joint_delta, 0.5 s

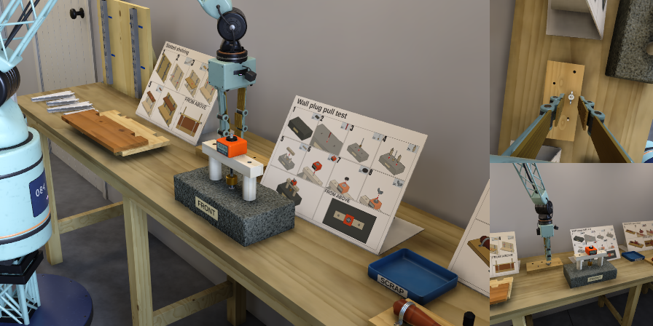R joints -6 33 112 0 36 53, 728 67 102, 0 0 -100, -73 -68 0, 36. Torso joints 45. Base. Camera 877 -1684 766, -6 92 -39, 100 7 1

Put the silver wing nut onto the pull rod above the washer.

R500525511503463497500 B500500500
